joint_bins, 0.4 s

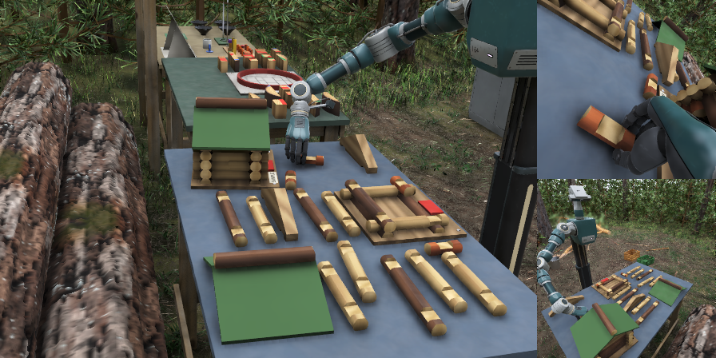R joints 39 53 -65 57 119 -55 -97, 494 -335 19, 0 1 -100, 29 96 1, 29, tips 15 24 125, 21 68 126, 4 69 126, -13 63 122, -28 65 110. Torso joints 849. Base. Camera 1070 1497 789, -22 -89 -41, -97 23 4

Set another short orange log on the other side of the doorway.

131 137 124 146 126 129 138 35 129 134 126 128 123 127 128 124 128 128 126 128 128 126 128 128 128 128 128
